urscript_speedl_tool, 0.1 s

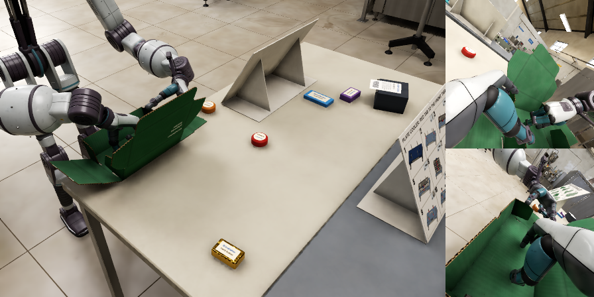R -307 795 971, 9 99 -7, 63 0 77, 41, tips 21 16 153, 21 100 154, 8 54 91. L -212 729 1092, -61 24 -76, -78 1 63, 71, tips 23 4 153, 23 -121 156, 8 -54 93. Base. Camera 1618, 0 63 77, 100 0 0

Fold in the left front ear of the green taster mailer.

speedl(in_tool([0.000, 0.000, 0.000, 0.00, 0.00, 0.00]), a=5) # right
rq_move(163) # right
set_thumb([0.000, 0.000, 0.000]) # right
set_index([0.000, 0.000, 0.000]) # right
set_middle([0.000, 0.000, 0.000]) # right
speedl(in_tool([0.001, -0.001, -0.007, 0.01, 0.03, 0.06]), a=5) # left
rq_move(128) # left
set_thumb([-0.003, -0.035, 0.002]) # left
set_index([0.002, 0.033, -0.005]) # left
set_middle([0.000, 0.000, 0.000]) # left
set_base([0.000, 0.000, 0.00])
